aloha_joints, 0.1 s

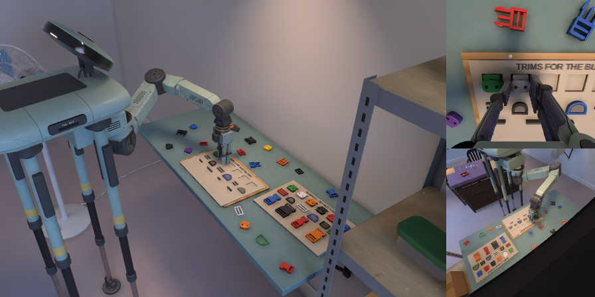R joints -33 108 89 115 73 83 -71, 620 -193 29, 0 0 -100, -18 -98 0, 35. Torso joints 557. Base. Camera -369 -1257 1042, 57 61 -55, 73 -68 0
[-0.576, 1.891, 1.560, 2.008, 1.274, 1.446, -1.237, 0.29, 0.557, 0.000, 0.000, 0.000]

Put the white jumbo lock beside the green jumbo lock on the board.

[-0.576, 1.891, 1.560, 2.009, 1.274, 1.446, -1.237, 0.41, 0.557, 0.000, 0.000, 0.000]
